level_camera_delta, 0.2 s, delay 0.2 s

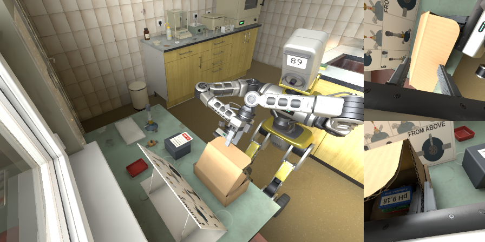R 121 719 631, -72 49 -50, -56 1 83, 2. L 193 586 565, -35 90 -24, 71 43 56, 53. Base. Camera 831, -3 63 78, 100 4 0

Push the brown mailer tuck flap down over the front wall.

R500500500499500500498 L479537504499504498500 B500500500
